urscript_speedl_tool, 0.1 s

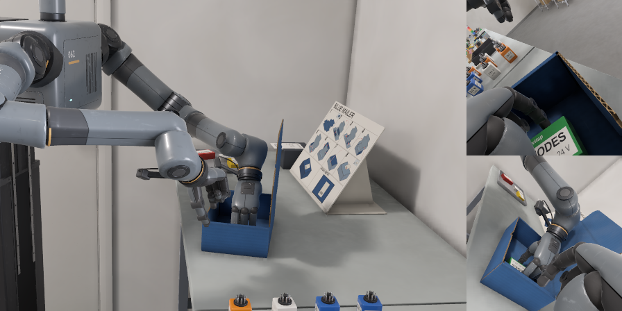R -25 452 1161, 25 95 18, 34 -26 90, 32, tips 16 13 123, 26 79 125, 6 44 75, -13 40 67. L 46 576 1331, 1 100 0, 6 0 100, 37, tips 17 -9 124, 27 -81 125, 6 -44 66, -13 -42 59. Base. Camera 600, 1 27 96, 100 -5 0

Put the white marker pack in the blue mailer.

speedl(in_tool([0.000, 0.000, 0.000, 0.00, 0.00, 0.00]), a=5) # right
rq_move(170) # right
set_thumb([0.000, 0.000, 0.000]) # right
set_index([0.000, 0.000, 0.000]) # right
set_middle([0.000, 0.000, 0.000]) # right
set_ring([0.000, 0.000, 0.000]) # right
speedl(in_tool([0.000, 0.000, 0.000, 0.00, 0.00, 0.00]), a=5) # left
rq_move(156) # left
set_thumb([0.007, -0.012, 0.000]) # left
set_index([0.000, 0.000, 0.000]) # left
set_middle([0.000, 0.004, 0.018]) # left
set_ring([0.001, 0.005, 0.017]) # left
set_base([0.000, 0.000, 0.00])
